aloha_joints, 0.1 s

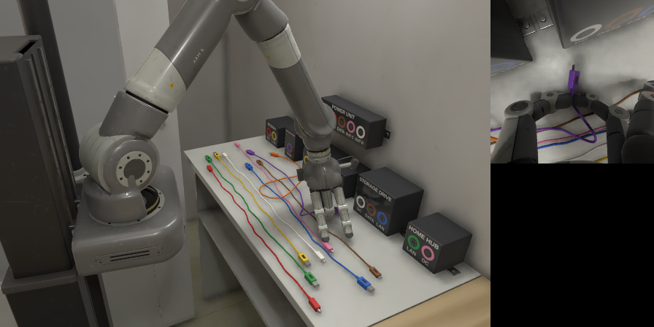R joints -25 37 -9 114 -13 25 121, 577 126 3, 18 -9 -98, -22 -97 4, 0, tips 0 -11 155, 30 124 158, 0 6 158, -30 126 156. Torso joints 704. Camera 123 -699 648, 22 85 -47, 97 -25 0
[-0.443, 0.643, -0.157, 1.989, -0.232, 0.430, 2.116, 0.00, 0.000, -0.011, 0.155, 0.030, 0.124, 0.158, 0.000, 0.006, 0.158, -0.030, 0.126, 0.156, 0.704]

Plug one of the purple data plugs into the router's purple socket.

[-0.442, 0.643, -0.156, 1.989, -0.231, 0.429, 2.116, 0.00, 0.000, 0.005, 0.145, 0.030, 0.126, 0.156, 0.000, -0.021, 0.138, -0.030, 0.130, 0.152, 0.704]
